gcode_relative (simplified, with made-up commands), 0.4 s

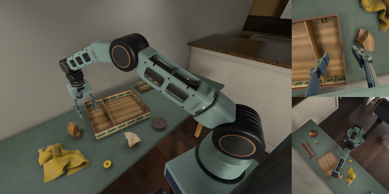R 584 362 134, 1 0 -100, -19 98 -1, 72. Base. Camera -64 313 643, 72 -36 -60, -45 -89 -1

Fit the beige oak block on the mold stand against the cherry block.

M100 (base) -13.6 51.4 0.0
